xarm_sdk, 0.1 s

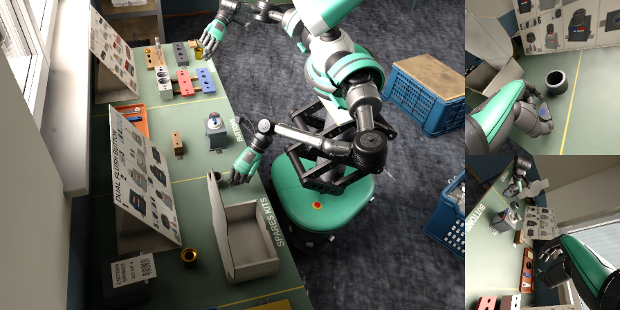R 539 -171 241, 58 6 -81, 26 93 26, 23, tips 15 27 124, 24 65 125, 7 66 125, -10 40 66, -21 39 60. L 532 298 21, 14 -15 -98, -74 -67 0, 34, tips 15 -13 124, 15 -81 125, 6 -43 74, -10 -40 66, -22 -40 59. Base. Camera 776 1194 1047, -18 -69 -70, -97 24 0
right.set_servo_cartesian([539.3, -171.1, 240.7, 162.3, 31.7, 154.8])
right.set_gripper_position(206)
right.move_thumb(15.2, 27.5, 124.0)
right.move_index(23.7, 65.4, 125.3)
right.move_middle(6.5, 66.1, 125.4)
right.move_ring(-10.1, 40.4, 66.1)
right.move_little(-21.3, 39.0, 59.8)
left.set_servo_cartesian([532.1, 298.3, 21.3, -179.8, -11.8, -47.8])
left.set_gripper_position(301)
left.move_thumb(15.1, -13.1, 123.9)
left.move_index(15.1, -81.0, 125.2)
left.move_middle(6.3, -43.3, 73.8)
left.move_ring(-9.7, -39.7, 66.2)
left.move_little(-21.6, -39.5, 59.4)
base.move(0.0, 0.0, 0.0)

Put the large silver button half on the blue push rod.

right.set_servo_cartesian([539.4, -171.1, 240.6, 162.3, 31.7, 154.8])
right.set_gripper_position(207)
right.move_thumb(15.4, 27.8, 124.0)
right.move_index(23.7, 64.7, 125.3)
right.move_middle(6.5, 65.4, 125.4)
right.move_ring(-10.1, 40.5, 65.9)
right.move_little(-21.0, 38.8, 59.8)
left.set_servo_cartesian([532.3, 298.1, 15.2, -179.9, -11.7, -47.6])
left.set_gripper_position(302)
left.move_thumb(15.2, -12.7, 123.9)
left.move_index(15.1, -81.3, 125.2)
left.move_middle(6.3, -43.8, 73.4)
left.move_ring(-9.7, -39.6, 66.1)
left.move_little(-21.4, -39.6, 59.1)
